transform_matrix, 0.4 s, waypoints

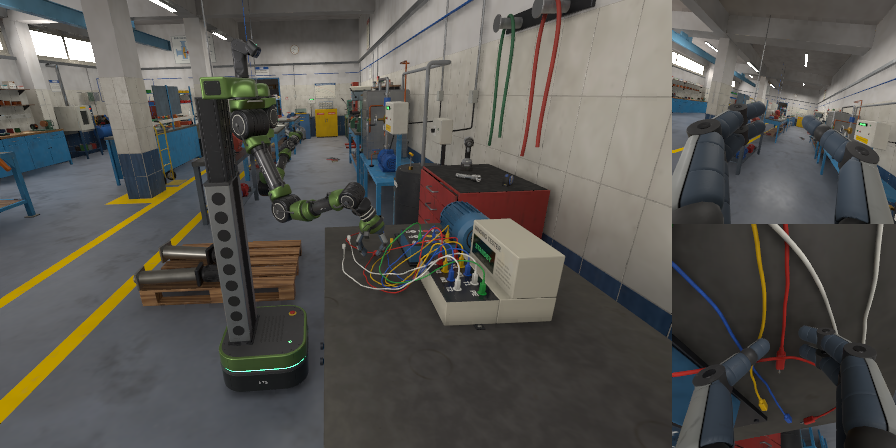R 530 -550 974, 1 15 -99, -95 30 3, 32, tips 0 -25 145, 12 24 146, -12 24 147. L 205 690 1329, -18 89 42, 98 15 11, 40, tips 0 29 146, 12 -28 147, -12 -28 146. Base. Camera 336 -1722 1531, 5 94 -35, 100 -7 -3
right matrix: -0.301 -0.953 0.014 0.530 -0.943 0.300 0.146 -0.550 -0.143 0.031 -0.989 0.974; gripper: 0.032; thumb: 0.000 -0.025 0.145; index: 0.012 0.024 0.146; middle: -0.012 0.024 0.147
left matrix: -0.034 0.983 -0.180 0.205 -0.431 0.148 0.890 0.690 0.902 0.108 0.418 1.329; gripper: 0.040; thumb: 0.000 0.029 0.146; index: 0.012 -0.028 0.147; middle: -0.012 -0.028 0.146
base: 0.000 0.000 0.000

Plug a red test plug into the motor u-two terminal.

right matrix: -0.286 -0.958 0.019 0.544 -0.949 0.286 0.133 -0.524 -0.133 0.021 -0.991 0.961; gripper: 0.017; thumb: 0.000 -0.018 0.144; index: 0.012 0.018 0.145; middle: -0.012 0.018 0.146
left matrix: -0.034 0.983 -0.180 0.206 -0.431 0.149 0.890 0.691 0.902 0.108 0.418 1.328; gripper: 0.041; thumb: 0.000 0.029 0.145; middle: -0.012 -0.029 0.146
